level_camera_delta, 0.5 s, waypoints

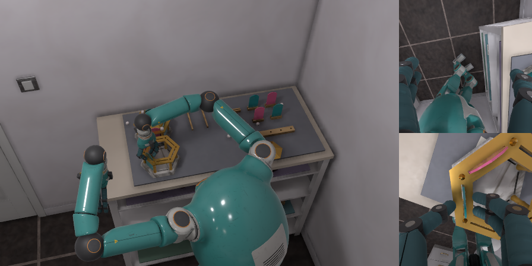R -209 1557 1198, 3 100 4, 74 -5 68, 23, tips 0 -23 145, 12 18 147, -12 18 147. L -339 1395 888, 0 100 -1, -1 1 100, 126, tips 0 75 145, 12 -74 147, -12 -74 147. Base. Camera 1682, 1 76 65, 100 -1 0

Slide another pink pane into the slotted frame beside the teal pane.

R500482500499499499504t500500500i500504500m500504500 L500500500500500500500 B500500500
